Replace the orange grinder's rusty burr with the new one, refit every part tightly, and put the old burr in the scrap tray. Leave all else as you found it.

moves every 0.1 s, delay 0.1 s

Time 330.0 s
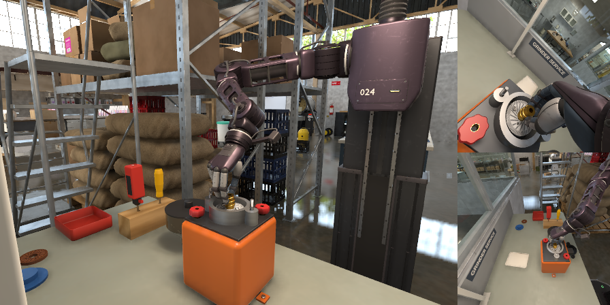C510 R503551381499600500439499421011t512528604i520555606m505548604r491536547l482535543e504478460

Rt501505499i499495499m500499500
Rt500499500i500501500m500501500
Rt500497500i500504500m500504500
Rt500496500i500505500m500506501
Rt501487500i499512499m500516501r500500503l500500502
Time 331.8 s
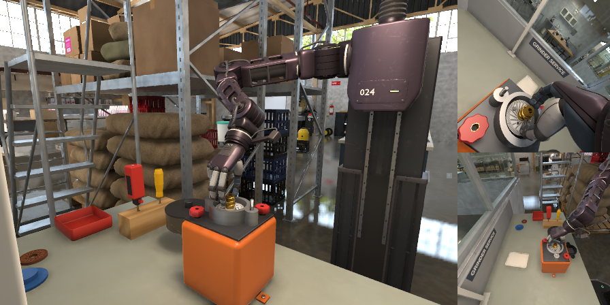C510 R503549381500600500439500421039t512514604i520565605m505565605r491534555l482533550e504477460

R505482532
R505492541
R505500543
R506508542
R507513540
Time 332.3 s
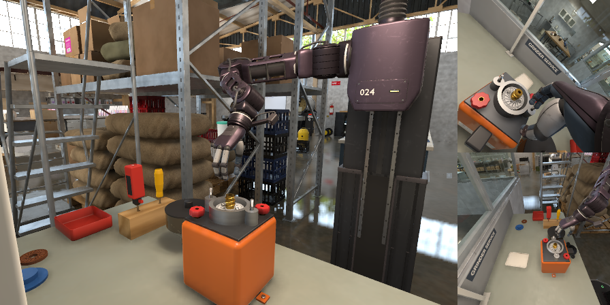C510 R505542398499600500439499421039t512514604i520565605m505565605r491534555l482533550e507473478

R506520537
R506525535
R506529532
R505532528t500494500i500506500m500506500
R504539522t500486500i500514500m500514500
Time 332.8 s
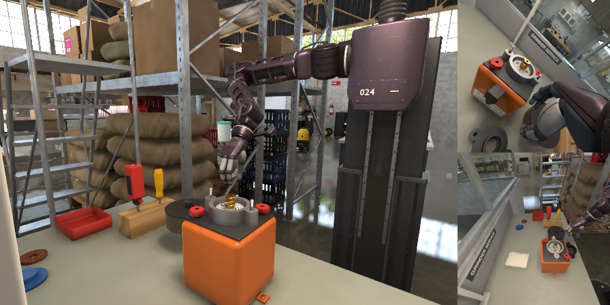C510 R508553417499600500439500421039t512514604i520565605m505565605r491534555l482533550e514473493

R504545516500501500500e493512485
R502549508m500508500
R501550502
R501543499
R501531499
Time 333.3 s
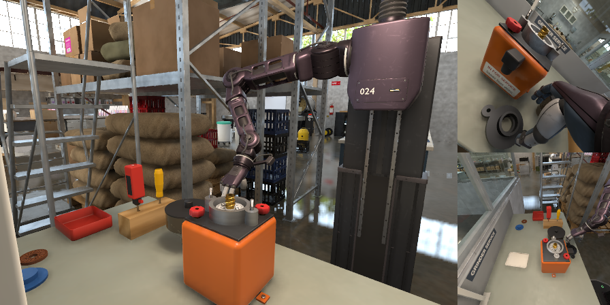C510 R509577425500600500439500421066t512500604i520578605m505579605r491534555l482533550e511481484

R501517499
hold
hold
hold
hold
hold
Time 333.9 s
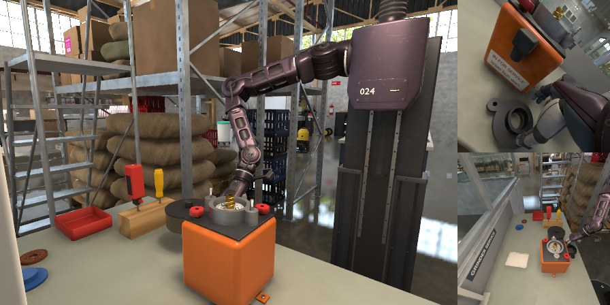C510 R509586425500600500438500421067t512500604i520579605m505579605r491534555l482533550e511487480

hold
R501512500500498500500
R500524501501496499500
R500525500501496499500e501516487
R501519499500498500500e501513489
R501511499
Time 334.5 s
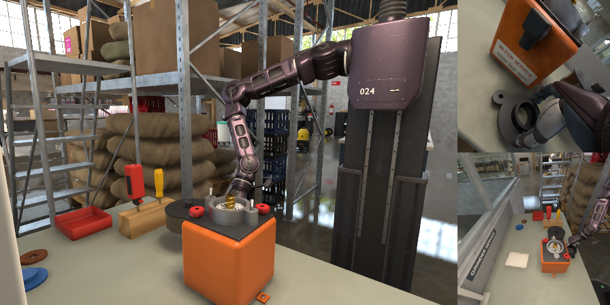C510 R509595425501600500442501418067t512500604i520579605m505579605r491534555l482533550e511492476

R501503500
hold
Rt500507500i500494500m500493500
Rt500513500i500488500m500487500
Rt500513500i500488500
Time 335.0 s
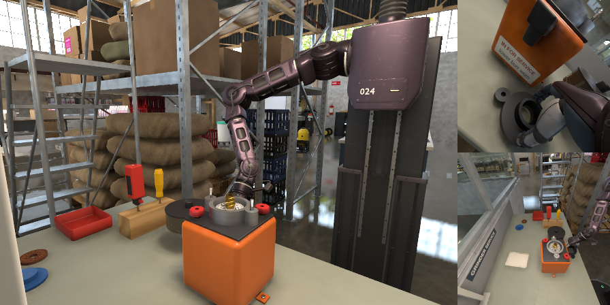C510 R509596425500600500442500418060t512503604i520575605m505576605r491534555l482533550e511494475

Rt500512500i500488500m500488500
Rt501506500i500497500m500498500
Rt502523496i499490499m500491498r500500498l501500498
Rt504539487i498482496m499485495
Rt505542485i498479496m499482494r500500498
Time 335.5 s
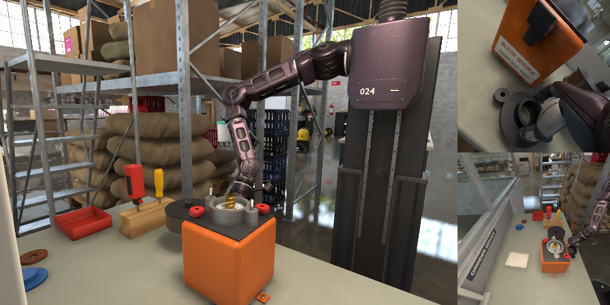C510 R509596425500600500442500418044t512511605i520569606m505567605r491534554l482533549e511494475

Rt505543483i498475494m499478493r500500498l500500498
Ri498474494r500500498
Rm500478493r500500498l500500498
Rt504536488i498478496m501482495r500500498l501501498
Rt503531491i498481497m501485496r500500498
R501498500r500500498l500501498
R501486500r500501498
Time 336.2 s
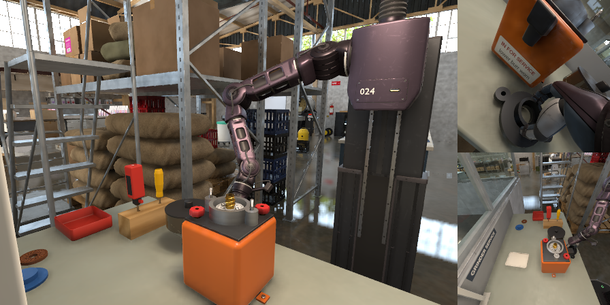C510 R509596425500600500442500418043t512512605i520569605m505567605r492534550l482534545e511494475

R500472499t503534489i498480496m500483495r500501498l500500498
R500461499t504538486i498478495m499481494l500501499
R501455500t503532491i498481497m499484496r500501499l500501499
R501453500t503536488i498479496m500482495r500501499
R501454499t504540485i498477495m500480494
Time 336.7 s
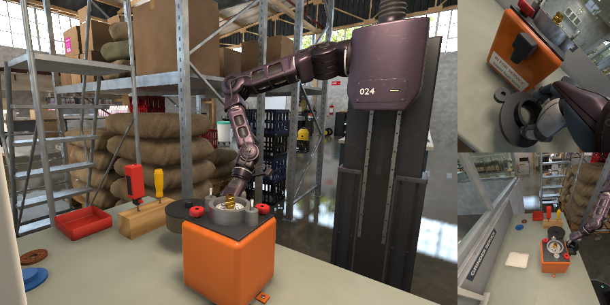C510 R509582425500600500442501419043t512512605i520569605m505567605r492535548l482535543e511484483

R500455497t505543482i497475494m500478492r500501499
R499456495
R499458489
R499460483
R497464475
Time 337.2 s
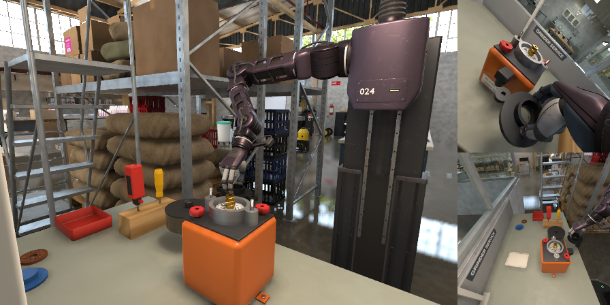C510 R508558423500600500442500419043t513513605i520569605m505567605r492536547l482535543e515472495

R496469470
R496472466
R495475463
R495480461500501500500e484499467
R496486458e483496463
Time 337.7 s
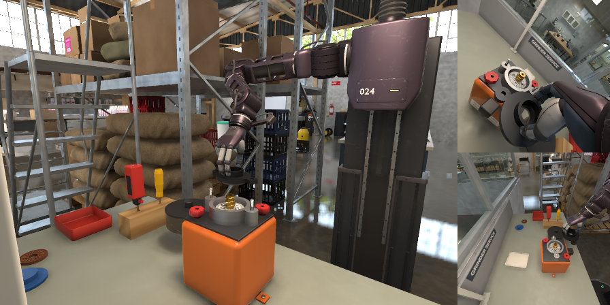C510 R506542407501600500442501418042t513513605i520569605m505567605r492536547l482535543e512472488

R497492457499502501500
R498497457
R499499462500502500500
R499499469
R500499483
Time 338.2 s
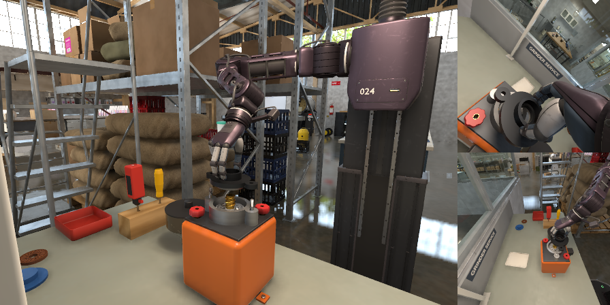C510 R504539385501600501440501420042t513513605i520569605m505567605r492536547l482535543e504472467

hold
R502498501
hold
hold
hold
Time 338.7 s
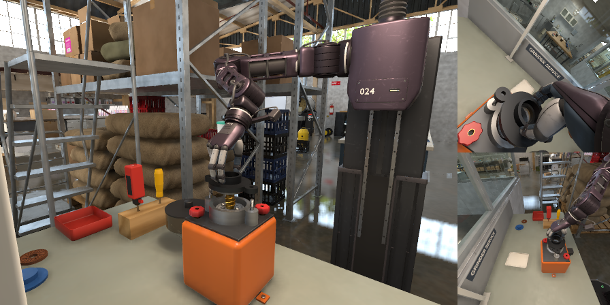C510 R503539381501600500439501420042t513513605i520569605m505567605r492536547l482535543e504472462

hold
R502505501500498501500
R502511501500497501500
R502509500500498500500t503543482
R501504499
hold
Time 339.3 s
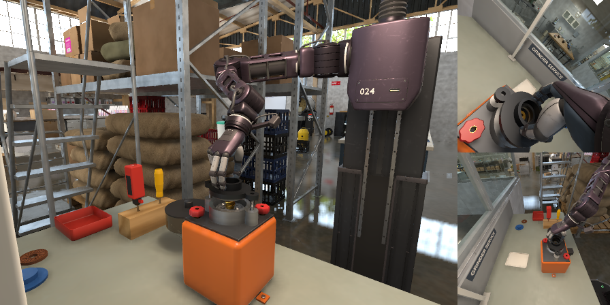C510 R504543381500600500442501419042t512513605i520569605m505567605r492536547l482535543e504474462

R502499500
hold
R503498501
hold
R501499501
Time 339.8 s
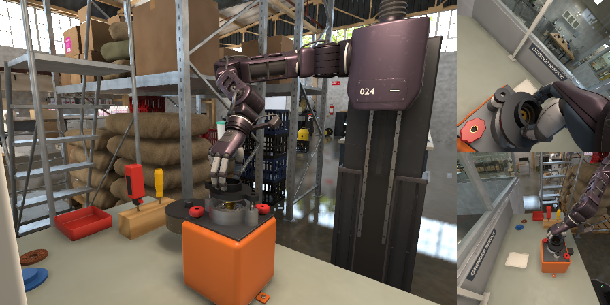C510 R504543381500600500442501419042t511513605i520569605m505567605r492536547l482535543e504474462

hold
R500499501
R500498500
hold
R501499499
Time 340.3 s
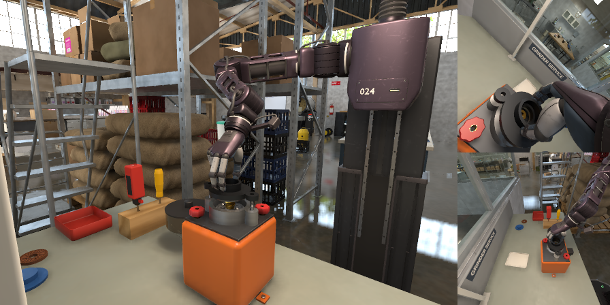C510 R504543381500600500442501419042t511513605i520569605m505567605r492536547l482535543e504474462

R501499498
R502499499t506543482
R503499499
R503499500
R503499501
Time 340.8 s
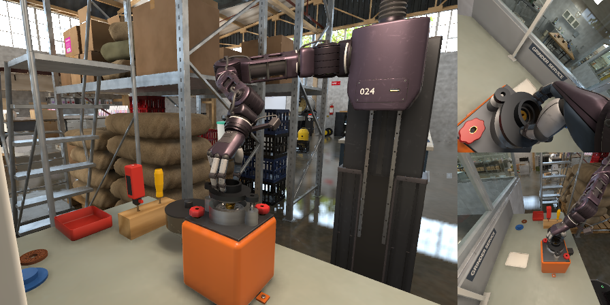C510 R504544381500600500442501419042t512513605i520569605m505567605r492536547l482535543e504474462

R502501501
R501502501
R501502500
R501500500
hold
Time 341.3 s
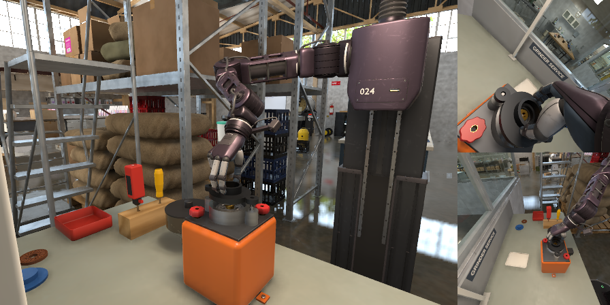C510 R504545381500600500442501419042t513513605i520569605m505567605r492536547l482535543e504475461

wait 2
R501502500
R501505500
R501505500
hold
R502499499
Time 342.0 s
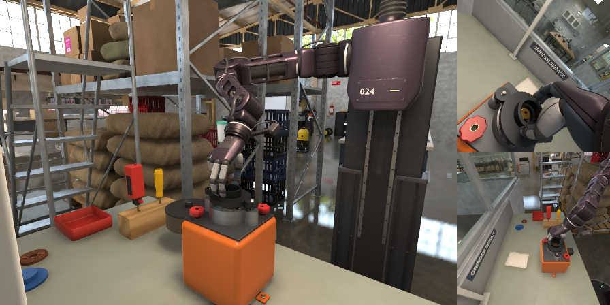C510 R504547381500600501442501419042t513513605i520569605m505567605r492536547l482535543e504476461

R503499499
hold
R502499501
hold
R502499502
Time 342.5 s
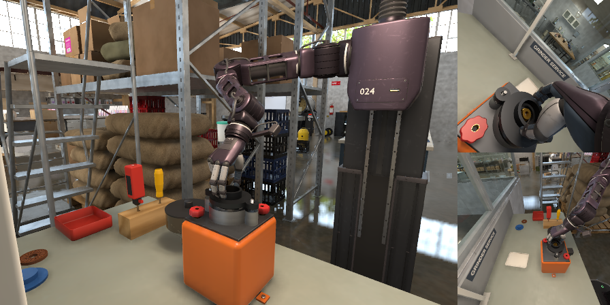C510 R504548381500600500442500419042t513513605i520569605m505567605r492536547l482535543e504476461

R501499501
R501499501
R501499501
R501499500
hold
R501499499
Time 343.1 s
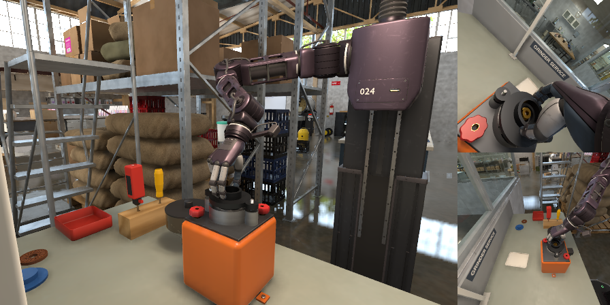C510 R504548381500600500442500419042t513513605i520569605m505567605r492536547l482535543e504476461

hold
R502499499
R503501500
R502503501
R501502501
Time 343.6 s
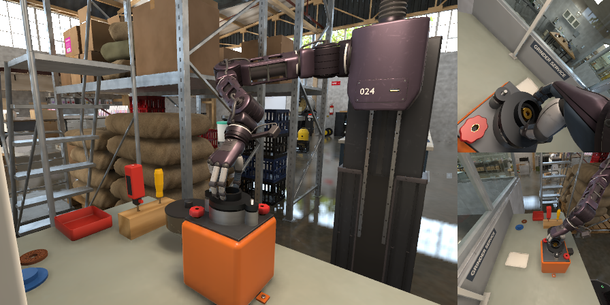C510 R504549381500600501442501419042t513513605i520569605m505567605r492536547l482535543e504477461

Rt503543482
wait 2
R502500500t501523494i499487498m500489497
Rt501500500i500499500m500499500
Rt500498500i500502500m500502500
Rt500497500i500504500m500504500
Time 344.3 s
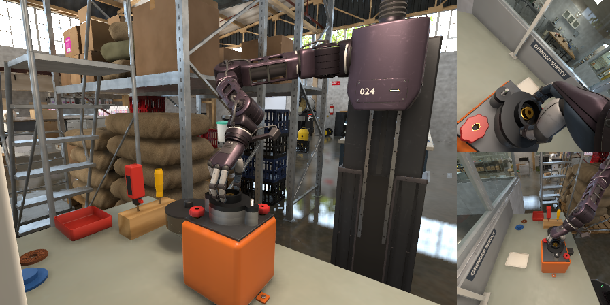C510 R504550381500600500441500419044t512511604i520569605m505567605r492536547l482535543e504477460

Rt500488499i500510500m500510500r500500501l500500501
Rt500486499i500515499m500516499r500497503l501497503
Rt500491500i500508500m500516500r500498505l500499503
Rt500498500i500499500m500510499r500499503l500499505
Rt500502500i500495500m500497500r500500502l500499504
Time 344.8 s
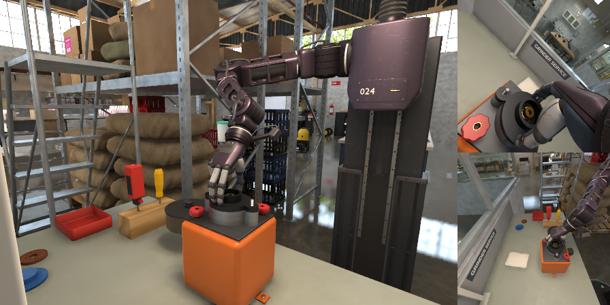C510 R504550381500600500442500419073t512498604i520584605m505584605r492534550l482533545e504477460

Rm500493500r500501503
R501499500t500501500m500493501l500500501
Rr500500503l501500501
hold
R501493500500499500500
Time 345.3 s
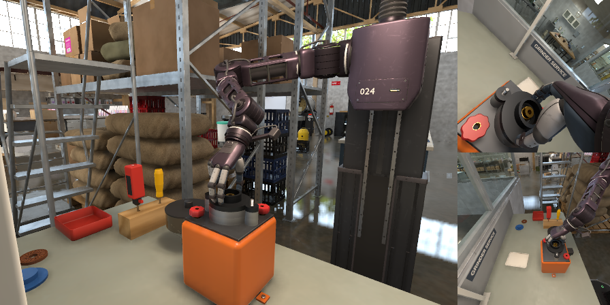C510 R504550381500600500442500419067t512500604i520579605m505579605r492535554l482533549e504477461

R502482500m500499500e499489505
R508477500500492500500t500507500i500489500m500489499e499485508
R517483501500481500500e500488510
R524491502500474500500t500506500i500495500m500495500e501493510
R527497503500470500500t500506500i500497500m500497500e501494507
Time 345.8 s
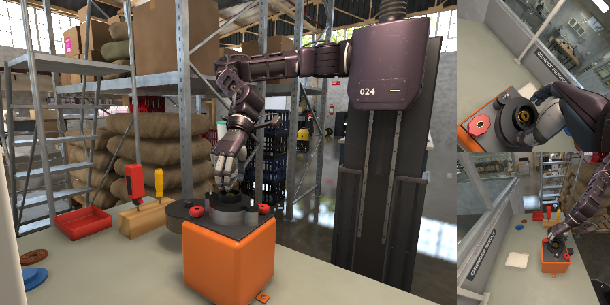C510 R507542382500600500453500412053t512505604i520570605m505570605r492534555l483533550e504473463

R528500503499469500500i500497500e500492505
R528500502499469500500t501518498i499490499m500491498r500500499l500500499
R523505502500474500500t501508500i500496500m500497500r499500500l500501500
R516515501500483500500t500498501i500502501m500502501r500500501l500500501
R508516500500492500500i500505500l500500501
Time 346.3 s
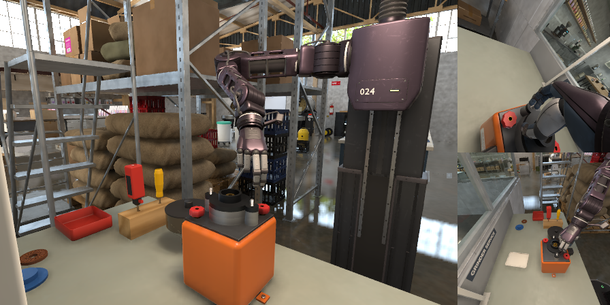C510 R521542383500600500505500400032t513519603i519563605m505563604r492534555l482533549e504469464

R504509500t500494500i500503500
hold
hold
hold
hold
hold
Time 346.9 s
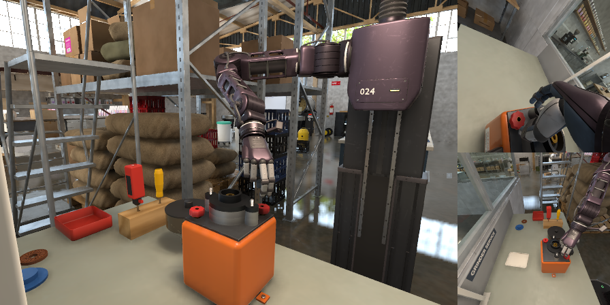C510 R523547383500600500512500401044t513511604i520567605m505568605r492534556l482533550e504471462

hold
R500509500
R500518500
R500521501
R500519500500499500500
R501517500
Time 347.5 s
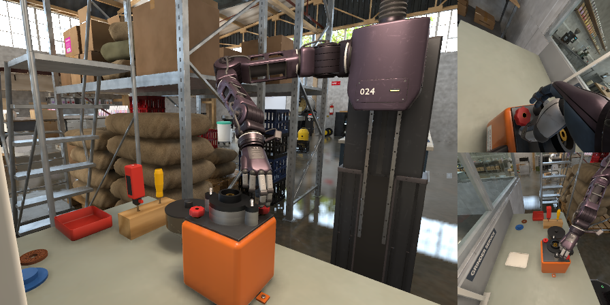C510 R522554383500600500512500401044t513511604i520567605m505568605r492534556l482533550e504474461

R502513500
R501507500
hold
hold
Rt500506500i500494500m500494500
Rt500512500i500488500m500488500
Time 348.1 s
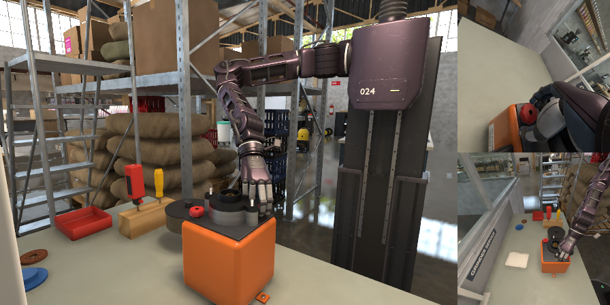C510 R522558383500600499513499401044t513511604i520567605m505568605r492534556l482533550e504477460

Rt500512500i500488500m500488500
Rt500509500i500494500m500494500
Rt500500499i500498499m500499499
Rt501507498i499495498m500497498r500500499l500500499
Rt502514496i499492497m500493497r500500497l500500498
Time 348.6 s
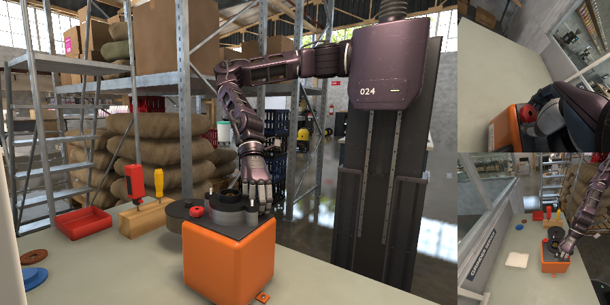C510 R522558383500600499513499401028t512518605i520559606m505558606r492534556l482533550e504477460

Rt502519495i499490498m500492497l501500498
Rm500493498l501500498
Rr500500498l501500498
Rt503517496r500500498l500500498
Ri498490497r500500498l500500498
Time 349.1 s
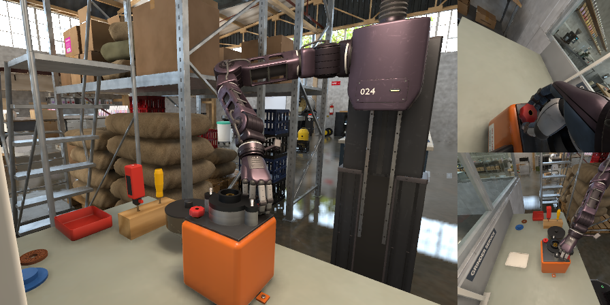C510 R522558383500600499513500401025t512519604i521558606m505556605r492534553l483533548e504477460

hold
R501499500r500500498l500500498
R501489500
R501478500
R501470499t503514497i498491498m500495498r500500498l500501499
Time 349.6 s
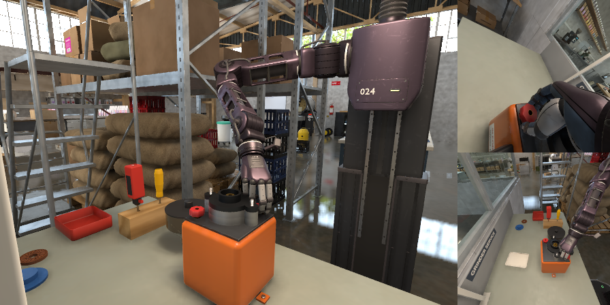C510 R522557383500600500513500401025t512519604i520558605m505556605r492534550l482533545e504476460

R500468497t503512498i499492499m500496499
R494475487r500501498l500501499e498481493
R487485476i499492498l500501499
R485493472t501512497
R488497477
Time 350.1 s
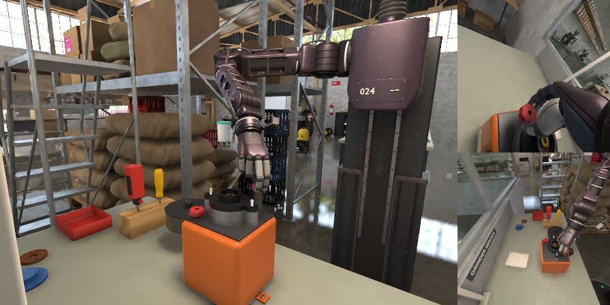C510 R519544378500600500513500401026t513519604i521559606m505556605r492535548l482534543e503467458

R494499488r499501499l500501500
R499499496
hold
hold
hold
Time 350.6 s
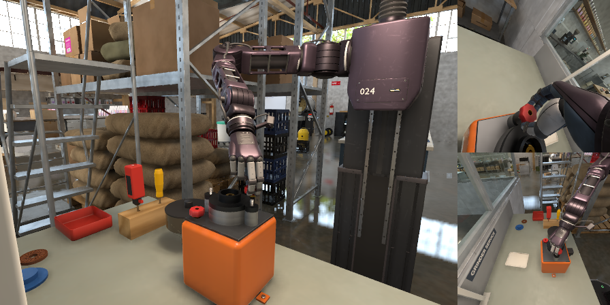C510 R515543372500600500513500401026t513519604i520558606m505556605r491536547l482535543e503466452

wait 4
R502500501
hold
hold
hold
R500501499
R499503497
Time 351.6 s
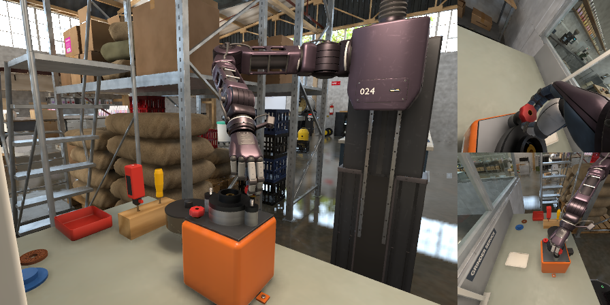C510 R515543372500600500513500401026t513519604i520558606m505556605r491536547l482535543e503466452

R500503497
R501502498
hold
R502501500
hold
